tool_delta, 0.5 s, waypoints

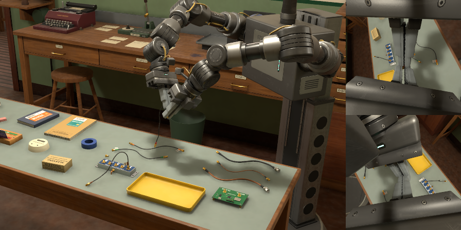R -9 629 1531, 21 79 -57, -74 -26 -63, 1. L -6 655 1512, -60 79 16, 73 45 52, 7. Camera 849, 1 40 92, 100 -2 0

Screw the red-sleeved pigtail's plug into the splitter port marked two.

R500500500500500500499 L500500500500500500493
